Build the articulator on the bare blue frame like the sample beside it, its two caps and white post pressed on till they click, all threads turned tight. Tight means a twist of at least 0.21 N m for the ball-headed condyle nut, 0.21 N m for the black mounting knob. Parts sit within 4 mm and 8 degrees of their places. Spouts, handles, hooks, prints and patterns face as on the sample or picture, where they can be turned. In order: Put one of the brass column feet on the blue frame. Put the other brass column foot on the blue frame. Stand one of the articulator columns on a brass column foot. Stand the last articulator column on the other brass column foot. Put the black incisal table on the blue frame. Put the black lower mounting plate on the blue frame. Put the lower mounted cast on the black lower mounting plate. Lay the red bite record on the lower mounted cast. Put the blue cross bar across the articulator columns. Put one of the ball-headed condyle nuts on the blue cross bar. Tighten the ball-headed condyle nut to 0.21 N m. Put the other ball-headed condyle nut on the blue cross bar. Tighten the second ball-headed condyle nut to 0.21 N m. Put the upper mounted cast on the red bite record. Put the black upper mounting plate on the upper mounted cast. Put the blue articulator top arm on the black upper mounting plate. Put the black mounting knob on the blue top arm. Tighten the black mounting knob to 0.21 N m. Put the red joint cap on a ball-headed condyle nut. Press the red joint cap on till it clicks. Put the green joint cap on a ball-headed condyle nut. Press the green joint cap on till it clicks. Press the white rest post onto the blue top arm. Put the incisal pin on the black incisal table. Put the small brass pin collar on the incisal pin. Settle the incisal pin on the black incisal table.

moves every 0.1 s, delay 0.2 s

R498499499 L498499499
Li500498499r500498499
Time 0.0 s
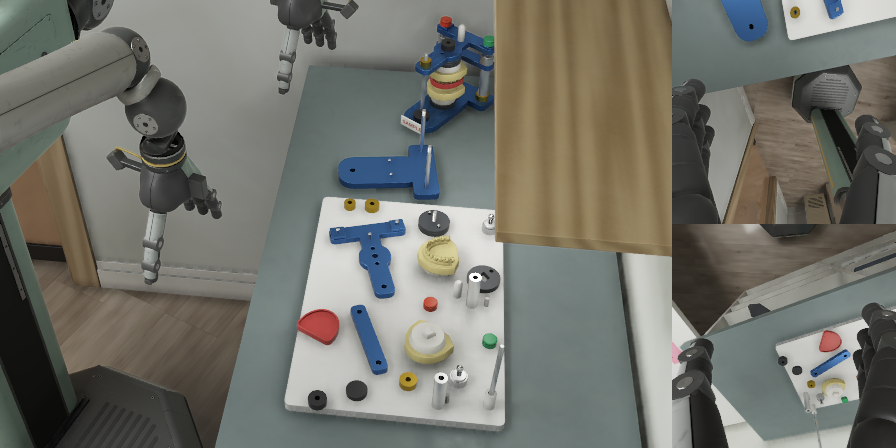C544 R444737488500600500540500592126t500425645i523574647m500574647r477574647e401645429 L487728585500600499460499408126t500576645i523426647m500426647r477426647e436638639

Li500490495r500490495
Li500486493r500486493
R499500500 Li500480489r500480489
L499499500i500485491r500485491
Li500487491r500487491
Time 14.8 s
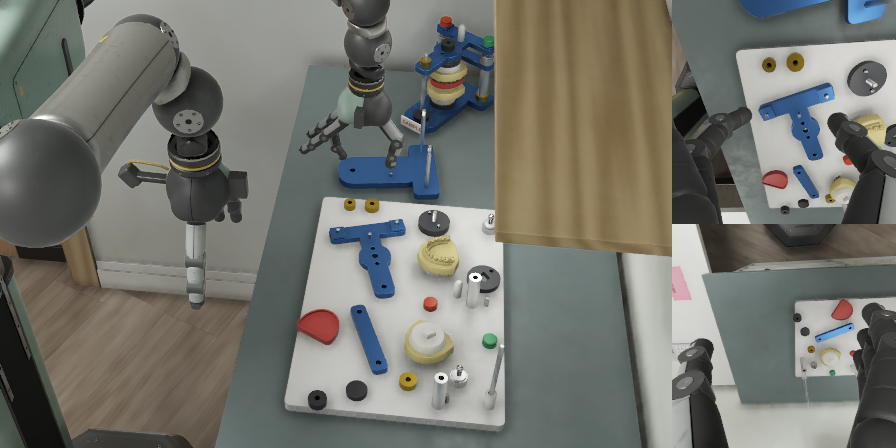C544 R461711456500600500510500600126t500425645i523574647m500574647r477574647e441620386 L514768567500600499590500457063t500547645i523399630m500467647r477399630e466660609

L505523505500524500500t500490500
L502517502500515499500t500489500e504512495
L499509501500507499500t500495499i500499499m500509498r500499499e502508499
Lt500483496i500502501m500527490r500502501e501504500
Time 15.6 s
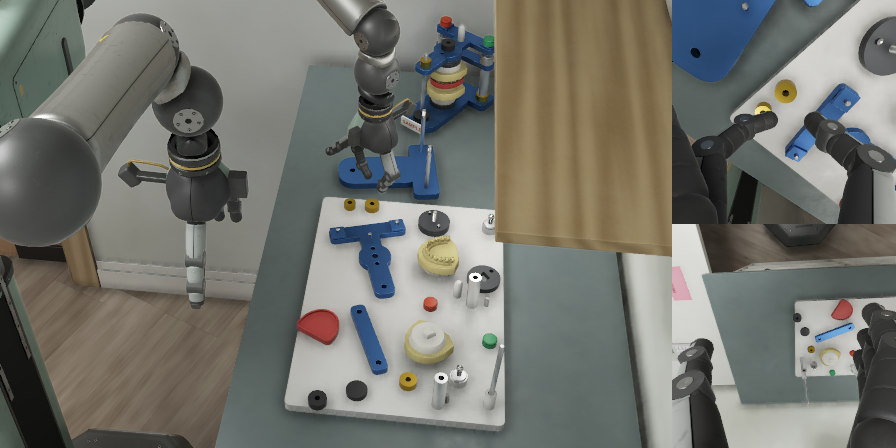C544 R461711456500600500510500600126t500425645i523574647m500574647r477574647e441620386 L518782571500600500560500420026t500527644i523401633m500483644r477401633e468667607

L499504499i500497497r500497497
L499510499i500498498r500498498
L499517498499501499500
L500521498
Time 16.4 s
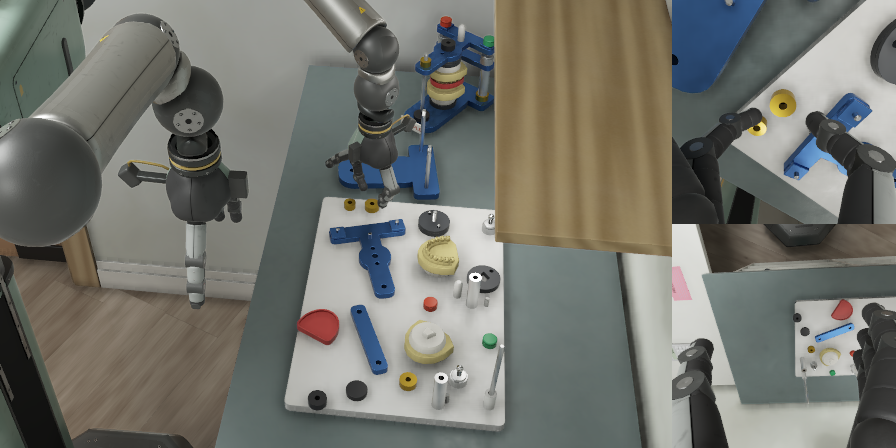C544 R461711456500600500510500600126t500425645i523574647m500574647r477574647e441620386 L518793570500600499560499420039t500529644i523397629m500473646r477397629e470674604

L499504500
hold
hold
hold
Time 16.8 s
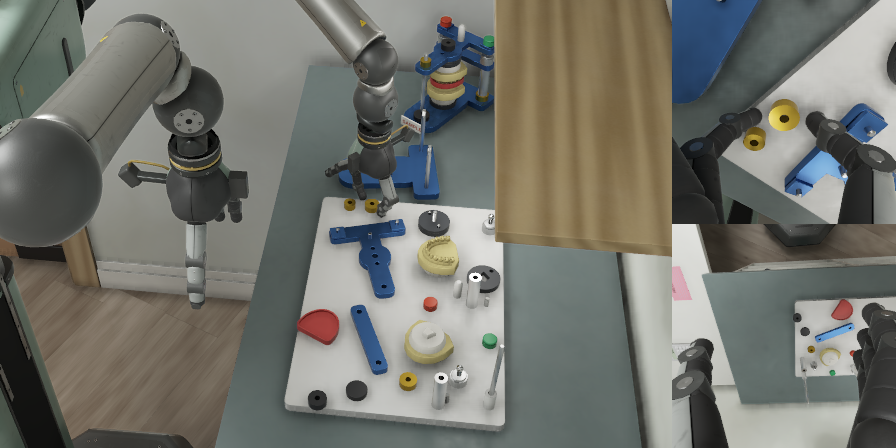C544 R461711456500600500510500600126t500425645i523574647m500574647r477574647e441620386 L518797570501600499560499420039t500529644i523397629m500473646r477397629e470676603

Lt500498500m500503500
L499499500501499500500t500496500m500504500
Lm500504500
L499499499500500500500t500496500m500504500
Lt500496500m500504500
Lm500504500
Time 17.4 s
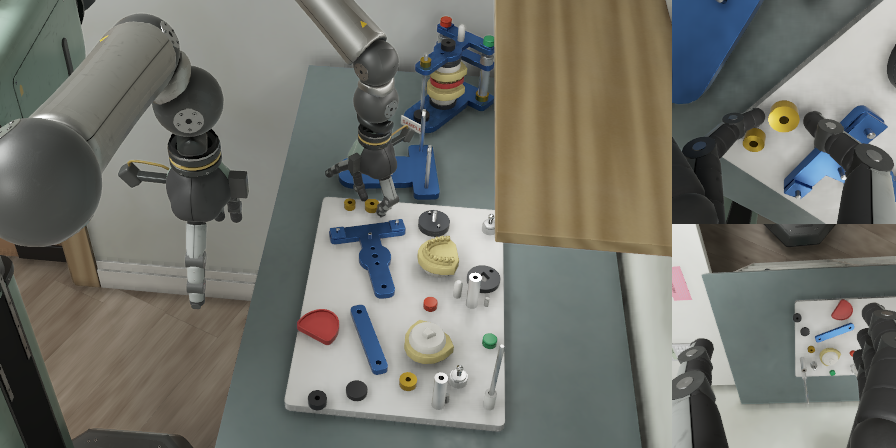C544 R461711456500600500510500600126t500425645i523574647m500574647r477574647e441620386 L518797570500600500560499420032t500526644i523397629m500476646r477397629e470676603

Lt500496500m500504500
Lm500504500
L498498500t500496500m500504500
Lt500498500i500501501m500504499r500501501
Lt500494498i500505504m500511496r500505504
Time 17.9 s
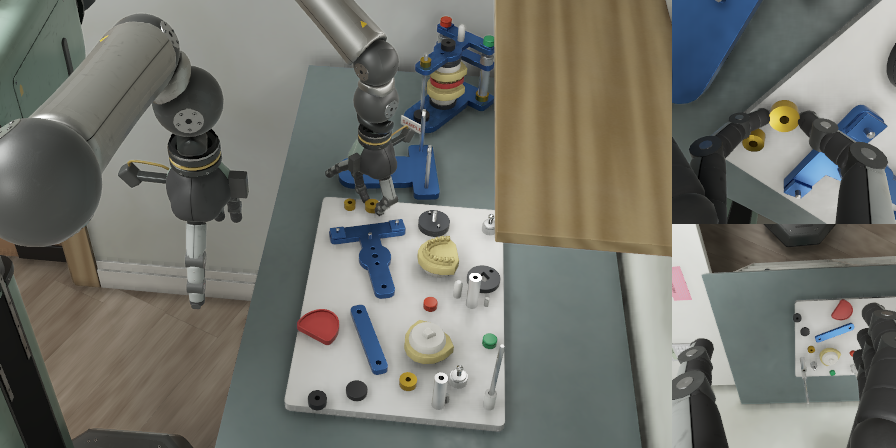C544 R461711456500600500510500600126t500425645i523574647m500574647r477574647e441620386 L518796570500600499560499420024t500522645i523397629m500481647r477397629e470676603

L499497500t500489496i500506505m500519492r500506505
L500491500i500506505r500506505
L500483500500499500500t500487496i500506505m500518493r500506505
L503473501500496500500i500506505r500506505
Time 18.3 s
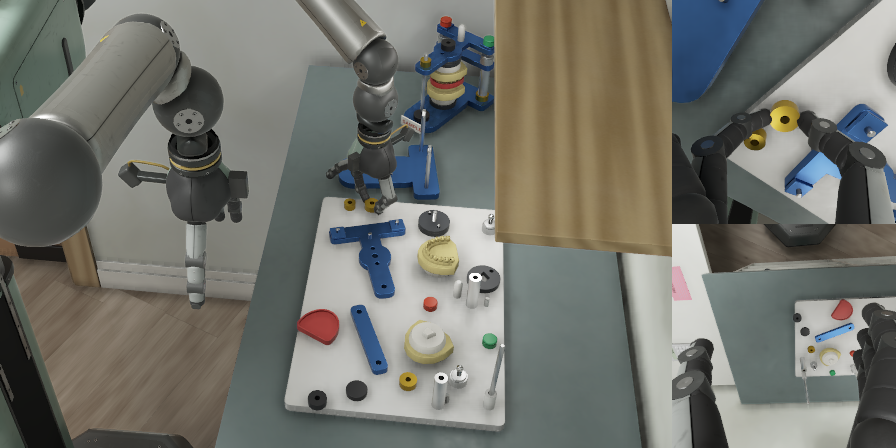C544 R461711456500600500510500600126t500425645i523574647m500574647r477574647e441620386 L518795570500600499560499420021t500521644i523403633m500483646r477403633e470675604

L509465504500494500500i500507505r500507505
L518461510500490500500t500488496i500507504r500507504
L526460515500487500500
L534463518501484500500i500506504m500519493r500506504
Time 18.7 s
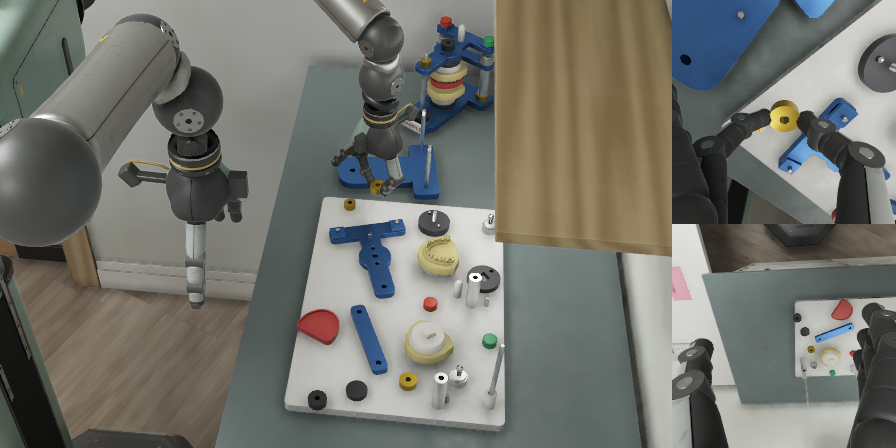C544 R461711456500600500510500600126t500425645i523574647m500574647r477574647e441620386 L523782573501600499567499426021t500520644i523411639m500482646r477411639e468668606

L536468519501483500500i500507504r500507504
L535473518500484500500
L529480515500488500500i500502501r500502501
L520491511501492500500i500502501r500502501
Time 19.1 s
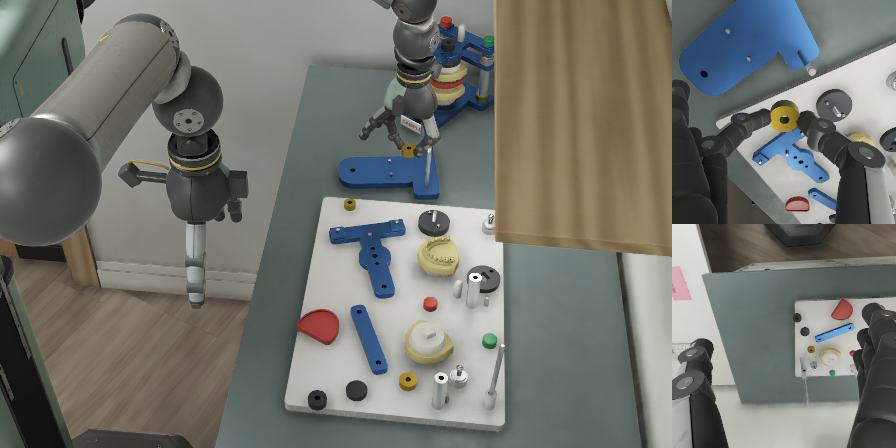C544 R461711456500600500510500600126t500425645i523574647m500574647r477574647e441620386 L538768581501600499583499444021t500520644i523418644m500482646r477418644e472664601

L510501506501496499500
L504503502
hold
hold
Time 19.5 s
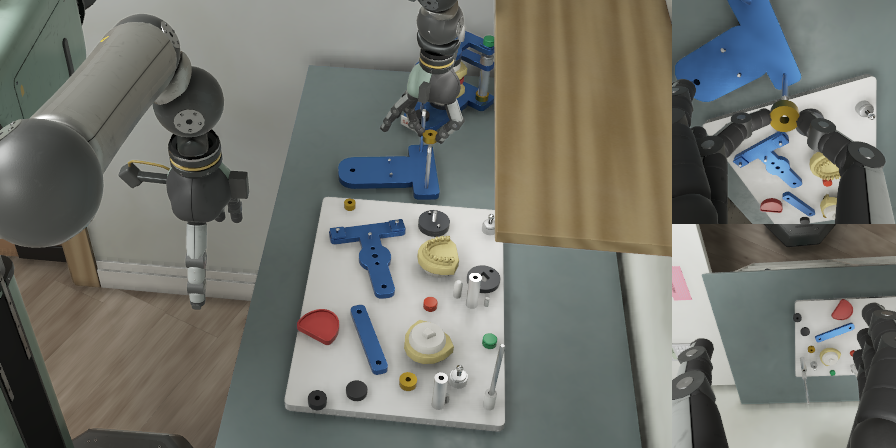C544 R461711456500600500510500600126t500425645i523574647m500574647r477574647e441620386 L545767584501600500587499451021t500520644i523420644m500482646r477420644e475666595

hold
L498501500500500500500
L498504500500500501500
L498506499
L498505499
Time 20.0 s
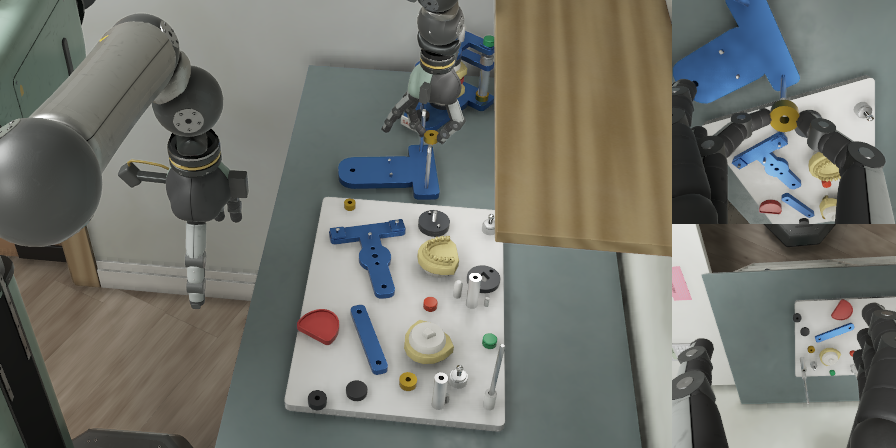C544 R461711456500600500510500600126t500425645i523574647m500574647r477574647e441620386 L545767585501600500587499451021t500520644i523420644m500482646r477420644e476666594

L498503500
L499502500
L499502499
L498502499
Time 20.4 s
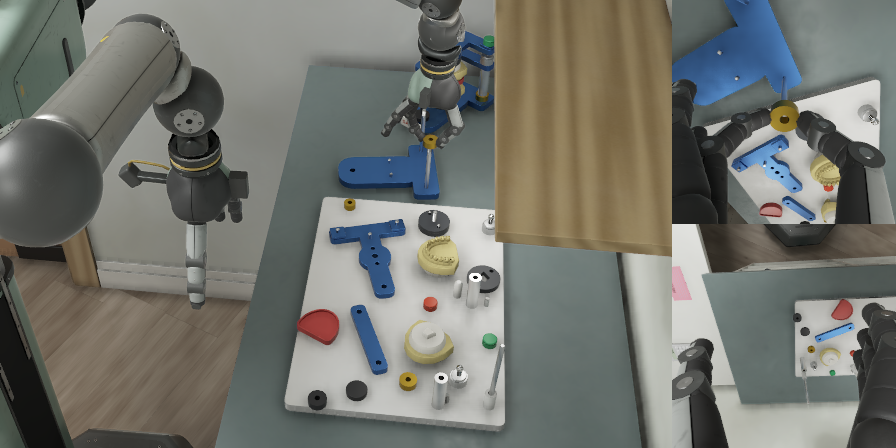C544 R461711456500600500510500600126t500425645i523574647m500574647r477574647e441620386 L545770585500600500587500451021t500520644i523420644m500482646r477420644e476668594

L498502499
hold
L498500500
hold
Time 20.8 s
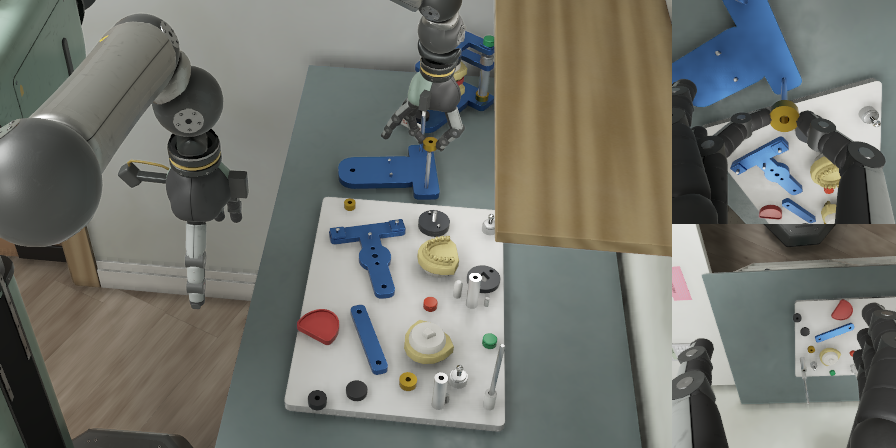C544 R461711456500600500510500600126t500425645i523574647m500574647r477574647e441620386 L545771584500600500587500451021t500520644i523420644m500482646r477420644e476669593

hold
hold
L498502499
L498506499501500499500
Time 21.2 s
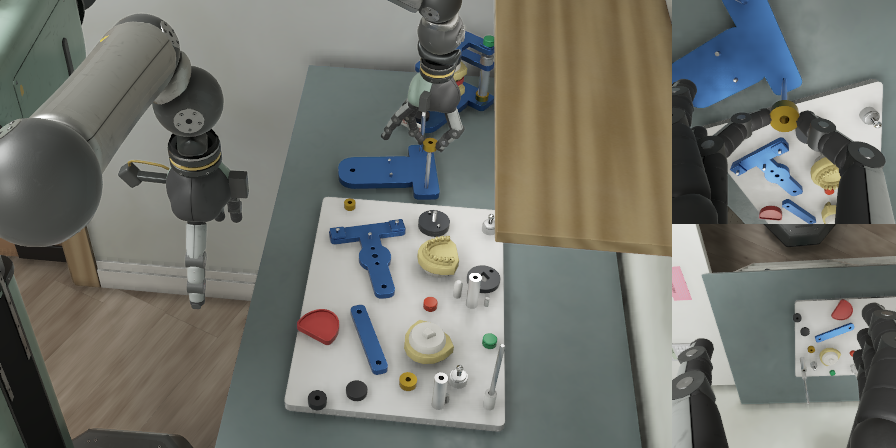C544 R461711456500600500510500600126t500425645i523574647m500574647r477574647e441620386 L545771585500600500587500451021t500520644i523420644m500482646r477420644e476669593

L498507499
L499505499
hold
hold
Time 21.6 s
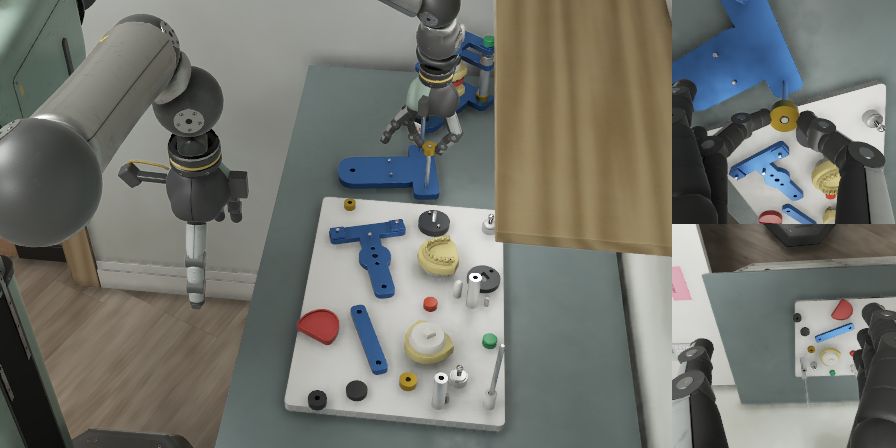C544 R461711456500600500510500600126t500425645i523574647m500574647r477574647e441620386 L545774584501600501587500451021t500520644i523420644m500482646r477420644e476670593

hold
L498503499502500499500
L498508499503500498500
L498515499
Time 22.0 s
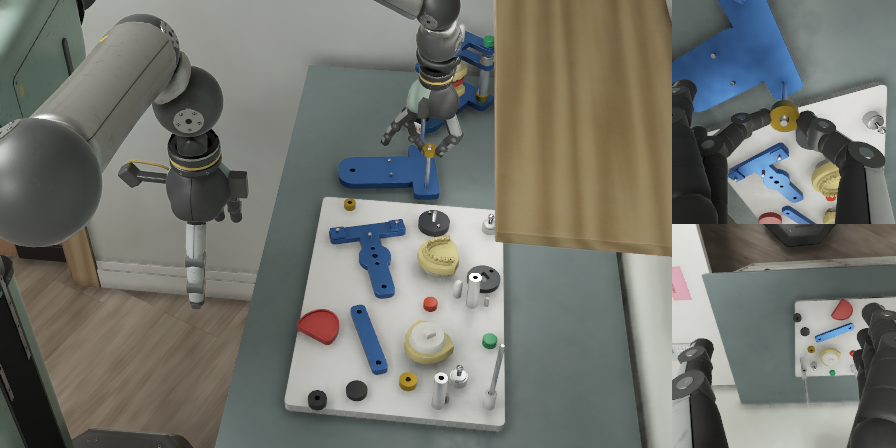C544 R461711456500600500510500600126t500425645i523574647m500574647r477574647e441620386 L545775584501600501587500451021t500520644i523420644m500482646r477420644e476671593

L498521499
L499526499
L499528499
L498526500
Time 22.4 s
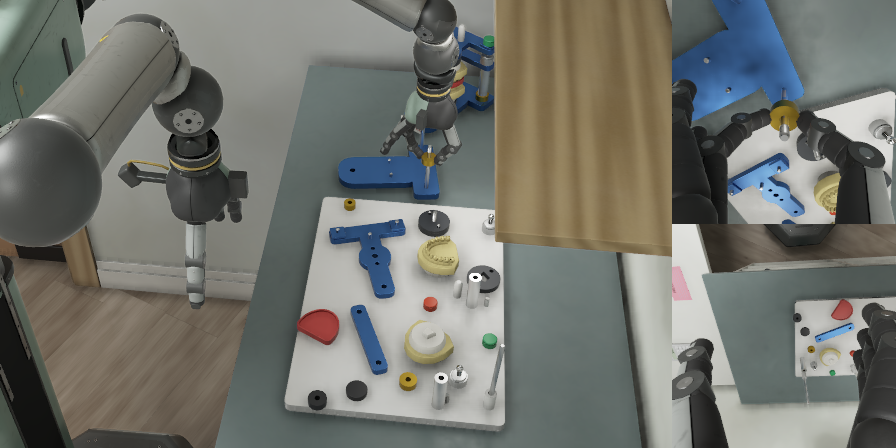C544 R461711456500600500510500600126t500425645i523574647m500574647r477574647e441620386 L544783584502600503587500451021t500520644i523420644m500482646r477420644e477676591

L498522500
L498516500
L499510499
L498505499
